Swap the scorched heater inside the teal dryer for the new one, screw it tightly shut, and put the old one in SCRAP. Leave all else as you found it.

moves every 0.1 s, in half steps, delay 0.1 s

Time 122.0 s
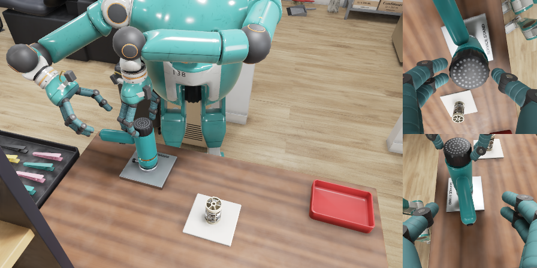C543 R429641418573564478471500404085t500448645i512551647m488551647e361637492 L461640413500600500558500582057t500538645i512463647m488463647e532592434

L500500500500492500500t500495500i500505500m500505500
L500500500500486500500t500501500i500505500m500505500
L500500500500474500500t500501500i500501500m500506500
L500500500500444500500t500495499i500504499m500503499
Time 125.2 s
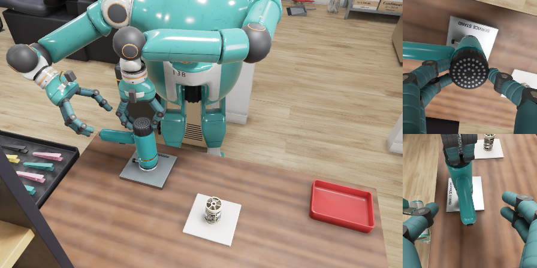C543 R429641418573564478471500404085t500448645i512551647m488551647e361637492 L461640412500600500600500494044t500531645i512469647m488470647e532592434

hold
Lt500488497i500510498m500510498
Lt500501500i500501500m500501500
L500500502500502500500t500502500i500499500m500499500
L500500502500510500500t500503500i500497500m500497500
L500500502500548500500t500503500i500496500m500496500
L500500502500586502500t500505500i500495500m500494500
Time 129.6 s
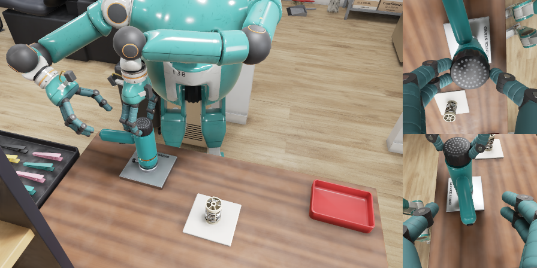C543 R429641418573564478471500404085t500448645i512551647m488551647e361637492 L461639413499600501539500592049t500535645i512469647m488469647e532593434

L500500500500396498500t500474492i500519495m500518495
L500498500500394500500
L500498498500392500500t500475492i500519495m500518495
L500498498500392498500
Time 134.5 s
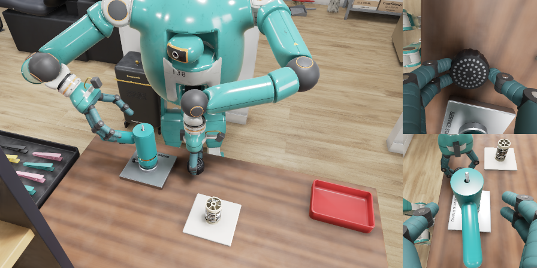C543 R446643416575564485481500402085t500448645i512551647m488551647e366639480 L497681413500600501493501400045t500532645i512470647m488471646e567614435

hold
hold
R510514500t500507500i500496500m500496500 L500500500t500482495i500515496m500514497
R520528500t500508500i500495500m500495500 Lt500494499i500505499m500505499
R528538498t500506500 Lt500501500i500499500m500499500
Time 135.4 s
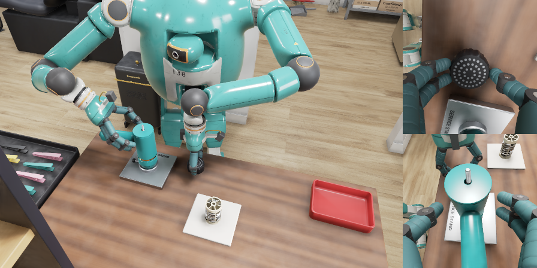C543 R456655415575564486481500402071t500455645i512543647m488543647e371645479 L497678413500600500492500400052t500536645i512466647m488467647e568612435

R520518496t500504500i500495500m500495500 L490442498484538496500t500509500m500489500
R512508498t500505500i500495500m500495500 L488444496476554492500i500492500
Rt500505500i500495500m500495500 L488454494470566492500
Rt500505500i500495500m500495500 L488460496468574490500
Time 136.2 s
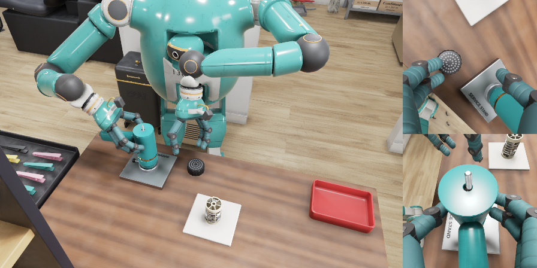C543 R459657414575564485481500402054t500464646i512536647m488533647e373647478 L491658411492591458414473458071t500544645i512456647m488457647e570596434

Rt500509499i500491499m500493499 L492470496468576492500e540468512
Rt500518496i500484497m500486497 L492470494468576490500
Rt500525493i500480495m500481495 L490466492466576490500
L490466494466576490500
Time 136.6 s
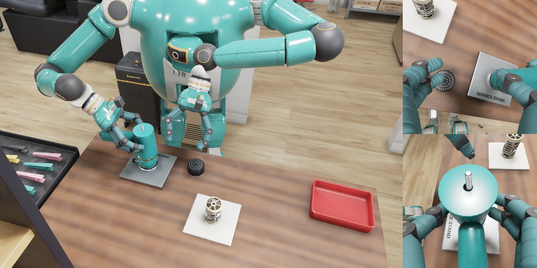C543 R459657414575564485481500402050t500466645i512534647m488532646e373647478 L489651409470580447405477520071t500544645i512456647m488457647e580590437

Rt500525492i500479495m500480495 L492466494468574492500e548472526
L492466492470570492500e544468526
L490466492472564492500e534468524
L492474494478548494500e524476518
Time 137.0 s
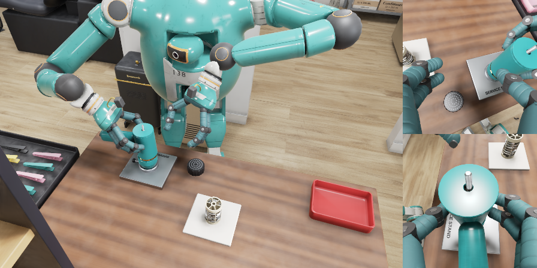C543 R459657414575564485481500402049t500466645i512534647m488531646e373647478 L487644408450571451424491564071t500544645i512456647m488457647e587585442

L494482494486530498500e514482512
L498494496494514498500
R498500500
hold
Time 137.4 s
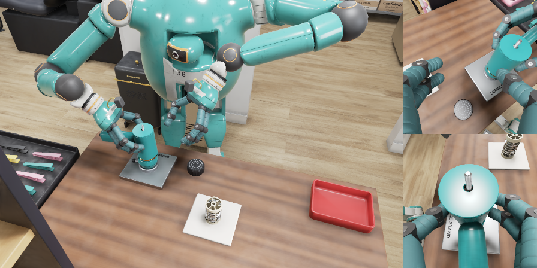C543 R459657414575564486481500402049t500466645i512534647m488531646e373647478 L486641407443568455438500578071t500544645i512456647m488457647e590581444

hold
R498482500e502500494
R498460500
R500438500
R500424500
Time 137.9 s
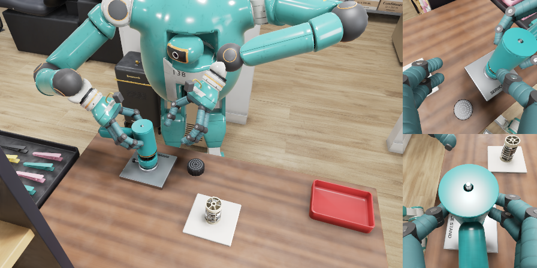C543 R458652414575565486481501402049t500466645i512534647m488531646e373646476 L486641407443568455438500578071t500544645i512456647m488457647e590581444

R502420502
R500420500
R500418500
R500420500
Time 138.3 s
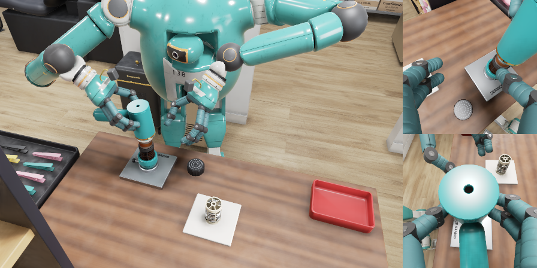C543 R458631414575564485481500402049t500466645i512534647m488531646e372635468 L485641407443568455438500578071t500544645i512456647m488457647e590581444

R490418502500502500500
R478416502500506500500 L498500504
R464426504500508500500 L486498514500504500500
R452444504500510500500 L472498528500508500500
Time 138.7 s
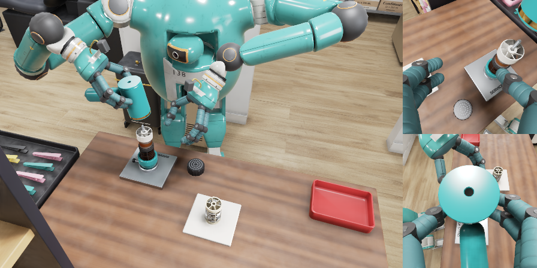C543 R454614415574565483477500403049t500466645i512534647m488531646e369625464 L484641408442568455439500579071t500544645i512456647m488457647e590581444

R444470504500512500500 L456496544500512500500
R440498504500514500500 L446494552500514500500
R438526503500514500500e476526554 L454494544500512500500
R440546504500514500500e480538560 L472496528500508500500
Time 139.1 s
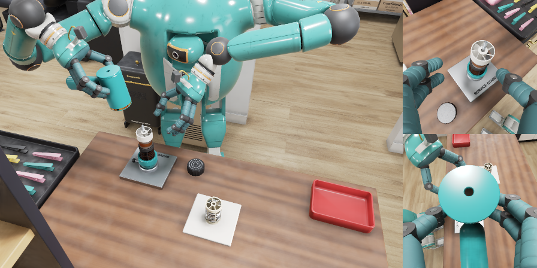C543 R442611415573564476468500405049t500466645i512534647m488531646e365623470 L475640417439568461446500584071t500544645i512456647m488457647e585582441

R456544502500510500500 L488498514
R474530500500506500500
R490512500
R498504500500500502500
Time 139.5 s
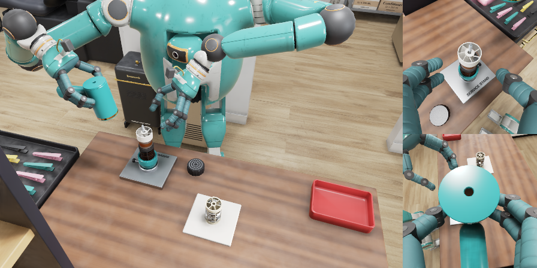C543 R434620415571564471462500407049t500466645i512534647m488531646e362630481 L473639420438568462448500585071t500544645i512456647m488457647e582582440

hold
hold
L492516494t500495500i500504500m500504500
L484530490i500505500m500505500
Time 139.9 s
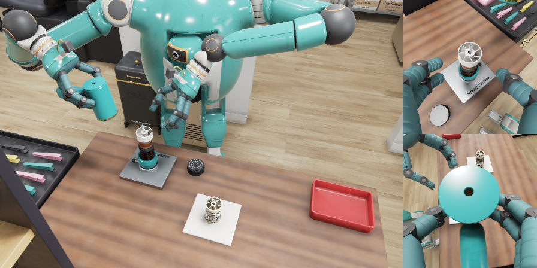C543 R434620415571564471462500407049t500466645i512534647m488531646e362630481 L472639420438568462447500585071t500544645i512456647m488457647e582582440

L476540486t500495500m500505500e474528484
R500498500 L472542482t500495500i500505500m500505500e470530484
L472540484t500495500i500505500m500505500e470532486
L476534486t500495500i500505500m500505500
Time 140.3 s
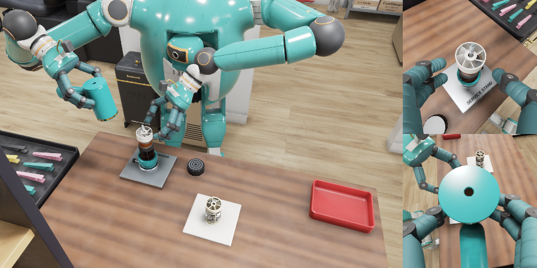C543 R434620415571564471462500407049t500466645i512534647m488531646e362629481 L466649416438568462448500585058t500537645i512462647m488463647e575589436

L480526486t500495500i500505500m500505500
L484520490t500496500i500505500m500505500
L490510494t500495500i500505500m500505500
Lt500496500i500505500m500505500
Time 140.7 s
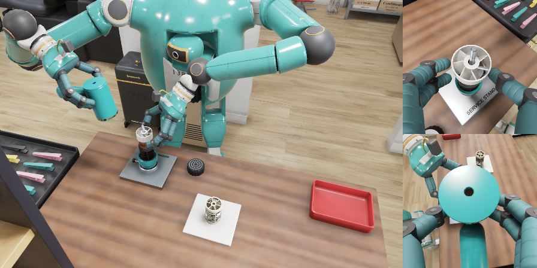C543 R434620415571564471462500407049t500466645i512534647m488531646e362629481 L463654414438568462448500585048t500533645i512467647m488468647e571593435

Lt500496500i500506500m500505500
Lt500496500i500506500m500505500
Lt500496500i500506500m500505500
Lt500496500i500506500m500505500
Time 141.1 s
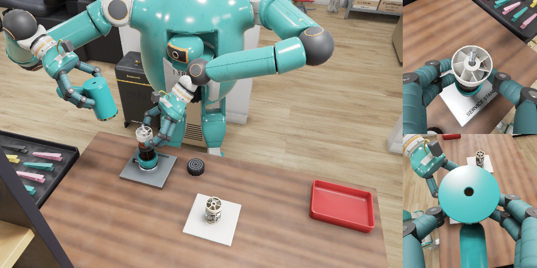C543 R434620415571564471462500407049t500466645i512534647m488531646e362629481 L463654414438568462448500585037t500528645i512473647m488474647e571593435

Lt500501500i500500499m500505500
Li500500499m500505500
Lm500505500
Lm500505500
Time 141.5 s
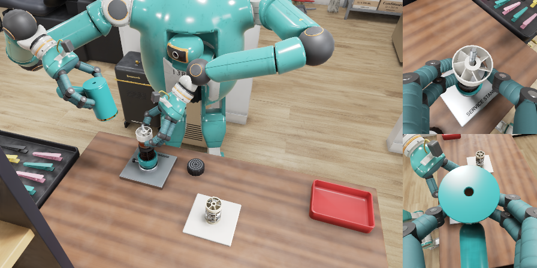C543 R434620415571564471462500407049t500466645i512534647m488531646e362629481 L463654414438568462447500585036t500529645i512473647m488478647e571593435

Lt500496499i500503499m500502499
Lt500493498i500505499m500503498
L500496502
L500482500t500493498i500505499m500505498
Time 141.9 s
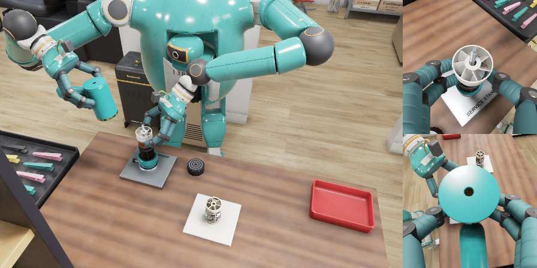C543 R434620415571564471462500407049t500466645i512534647m488531646e362629481 L463654414438568462447500585034t500527645i512474646m488479646e571593435

L500462500t500493499i500507499m500506499
L500438500t500492498i500508498
L500422500e502434510
L500416498t500491498i500509498m500507498e502428514
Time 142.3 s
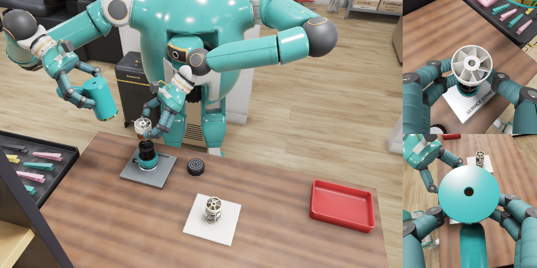C543 R434620415571564471462500407049t500466645i512534647m488531646e362629481 L463644414438568462448500585033t500527645i512474646m488480646e572588435

L500424494t500490497m500508497e502438516
L498446476500498500500t500489497i500511497m500509497
L498476456
L499510430500496500500t500488497m500509497
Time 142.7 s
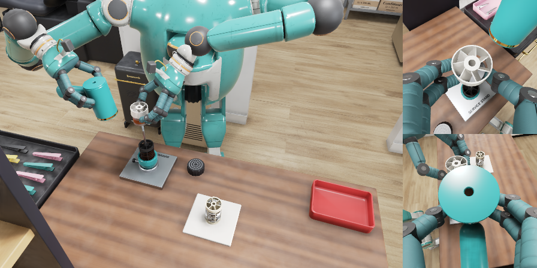C543 R434619416571564471462500407049t500466645i512534647m488531646e362629481 L462630410438568461447500585032t500527645i512475646m488481646e572575438

L497536412500492500500
L497556410500492500500e474540482
L497568418500492500500e472546484
L499584432498492500500e472558484
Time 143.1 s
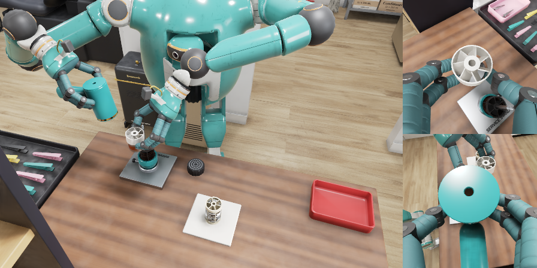C543 R434620415571564471462500407049t500466645i512534647m488531646e362629481 L462639392440569459443499582032t500526645i512475646m488481646e568580436

L498592448498492502500e476566486
L500606462500490500500e476576488
L500606468500492500500e478578494
L498596478498494500500e480574498
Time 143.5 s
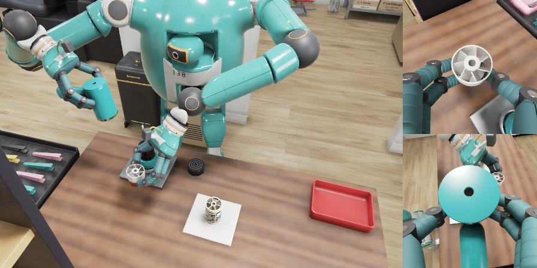C543 R434619415571564471462500407049t500466645i512534647m488531646e362629481 L461663380443569455437499578032t500526645i512475646m488481646e560598432

L500590484498494500500e482568502
L500570492
L500552498
L500534502
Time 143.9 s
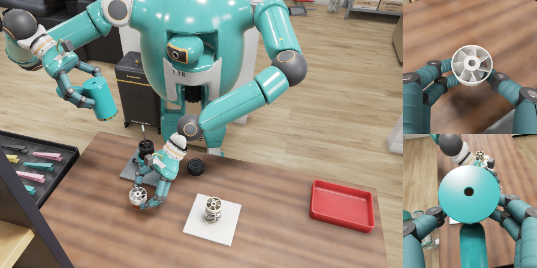C543 R434620415571564471462500407049t500466645i512534647m488531646e362629481 L461679377444568453436500576032t500526645i512475646m488481646e557610433

L500518500
L500506500
hold
hold
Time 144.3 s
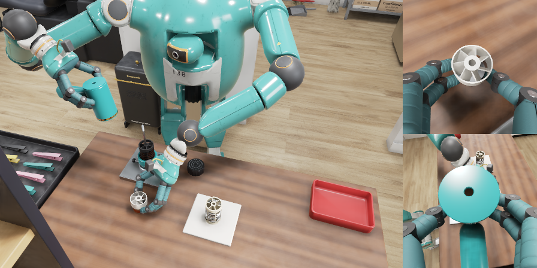C543 R434620415571564471462500407049t500466645i512534647m488531646e362629481 L461681377444568453436500576032t500526645i512475646m488481646e557612433

Lt500494499i500506499m500504499
Lt500499500i500500501m500500501
Lt500501500i500498500m500498500
Lt500502500i500497500m500497500
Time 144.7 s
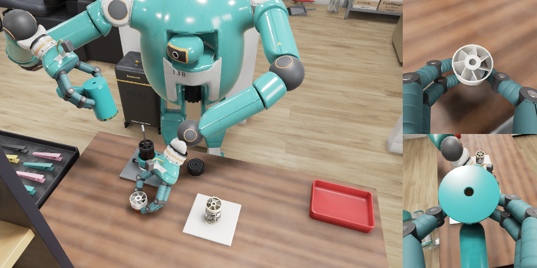C543 R434620415571564471462500407049t500466645i512534647m488531646e362629481 L461681378444568453435500576034t500528645i512474647m488480647e557612433

Lt500504499i500496499m500496499
Lt500508500i500492500m500488500
Lt500516500i500485500m500480500
Lm500481500
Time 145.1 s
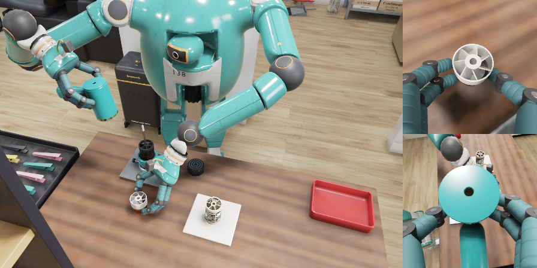C543 R434620415571564471462500407049t500466645i512534647m488531646e362629481 L461682378444568453435500576046t500533645i512468647m488473646e557612433

Lt500509500i500490500m500487500
hold
Li500498500
hold
hold
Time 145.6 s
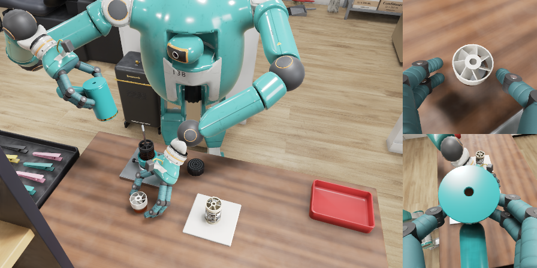C543 R434620415571564471462500407049t500466645i512534647m488531646e362629481 L461681378444568453435500576071t500545645i512456647m488457647e557612433

hold
L504492504
L514478512
L526458522
L538442532
L550430542500504500500
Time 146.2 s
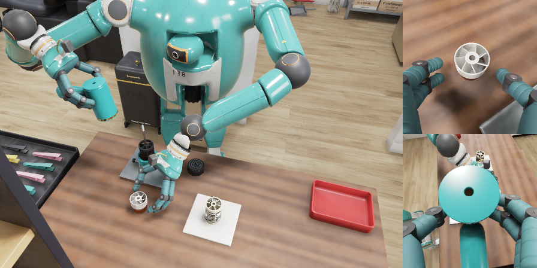C543 R434620415571564471462500407049t500466645i512534647m488531646e362629481 L464677380444568453435500576071t500545645i512456647m488457647e562610433

L558428552500506500500e578440517
L556432558500508500500e576440523
L549440562502508500500e568446527
L531446572502510500500e554456524
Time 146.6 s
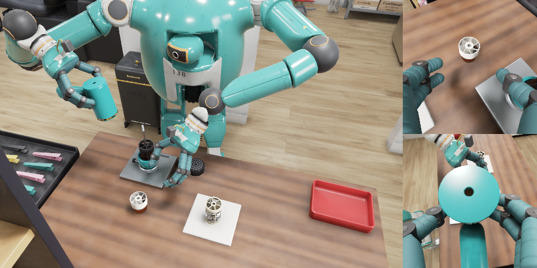C543 R434620415571564471462500407049t500466645i512534647m488531646e362629481 L478660393442568455439501579071t500545645i512456647m488457647e582595438

L509452584500512500500e534466518
L487462588500510500500e512480508
L469470586500510500500e492490496
L465482572502508500500e480498490
